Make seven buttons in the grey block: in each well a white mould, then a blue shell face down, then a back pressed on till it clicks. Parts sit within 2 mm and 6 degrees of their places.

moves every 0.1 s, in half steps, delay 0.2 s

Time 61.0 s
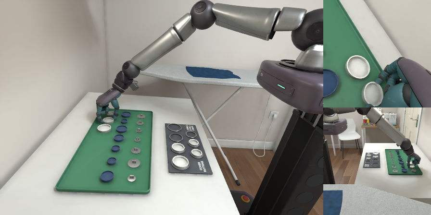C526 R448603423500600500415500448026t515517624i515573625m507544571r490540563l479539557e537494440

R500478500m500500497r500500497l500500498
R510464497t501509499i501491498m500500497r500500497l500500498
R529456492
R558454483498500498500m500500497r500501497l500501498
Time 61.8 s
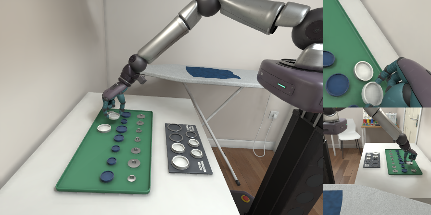C526 R458594420501600499415500448026t515517624i515573625m507544564r490541557l479540552e541482443

R628478461495500497500
R628482461495500497500r500502499l500501499
R629484459
R629486459495500497500
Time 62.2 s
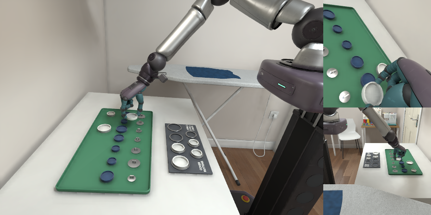C526 R480590413502600497414500448027t515517624i515573625m507545563r490542556l478541552e554471452

R629490459
R628494461495500497500
R626498461
R616504465495500497500
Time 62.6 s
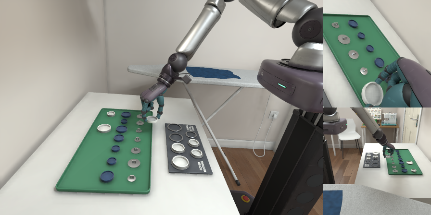C526 R499588407503600495414500448027t515517624i515573625m507545563r490543556l478542551e562468457

R598508467
R575512475
R550514482
R529512492
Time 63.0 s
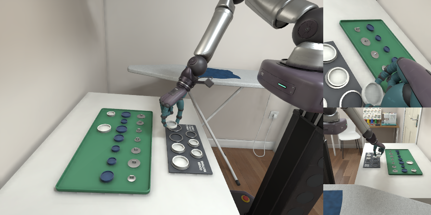C526 R517589401504600493414500449027t515517624i515573625m507545563r490543556l478542551e571469463

R514508496
hold
hold
hold
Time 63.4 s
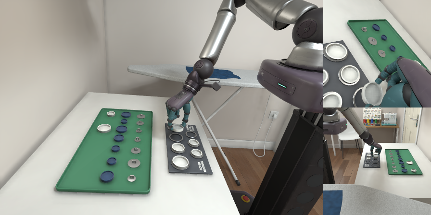C526 R521591399504600493414500448027t515517624i515573625m507545563r490543556l478542551e573471465

R502524500
R502546500
R502554500
R502546500e498554512
R500532500e501538510
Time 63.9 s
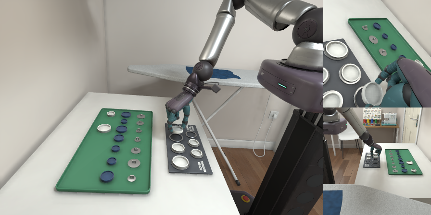C526 R521594399504600493414500448027t515517624i515573625m507545563r490543556l478542551e572475466

R500520502
hold
R500504502
hold
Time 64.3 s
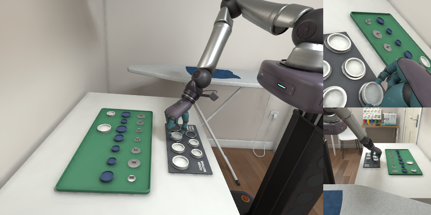C526 R521601400505600492414500448027t515517624i515573625m507545563r490543556l478542551e572482468

hold
hold
R502500500502498502500t500505499i501496499
R502498498507498503500t499500500i500499500
R504492497t500498500i500502500
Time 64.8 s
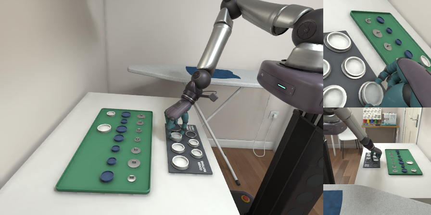C526 R521601400504600493414500448027t515517624i515573625m507545563r490543556l478542551e572483468

R502484498505500503500t500496500i500504500
R494476503t500495500i500507500m500499503r500499502l500499501
R481468509t500496500m500499507r500497503l501498505
R459466520t500499500m500498507r500498506l500499503
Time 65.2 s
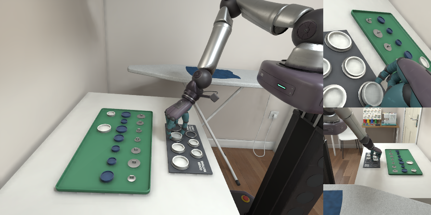C526 R521600400503600495415500448030t515515624i515575625m507545563r490543556l478542551e571481467

R436466532i500501500m500499507r500499504l501498506
R413470543502500502500m500500505
R399472553r500500502
R389476557r500500502l500500502
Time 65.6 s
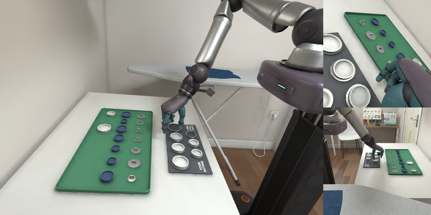C526 R515596403503600496415500448035t515512624i515581625m507543570r490541561l478540555e570475465

R385480559502500502500m500500501r500500502
R383484560r500500502
R382488560502500502500r500500502
R382492560r500500502l501500501
